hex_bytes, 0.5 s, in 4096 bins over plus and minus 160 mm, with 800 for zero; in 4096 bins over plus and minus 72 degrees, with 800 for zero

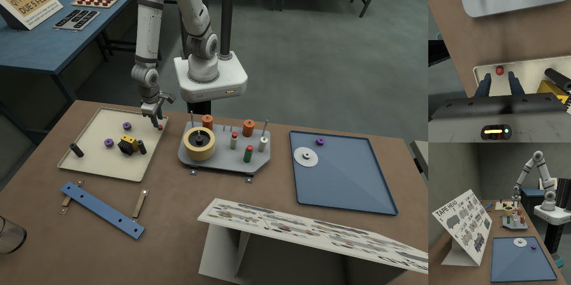R -227 665 621, 0 100 0, -21 0 -98, 37. Base. Camera 721, 1 79 61, 100 -2 0

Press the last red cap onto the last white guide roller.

7F57FE864800800800A8F800800800
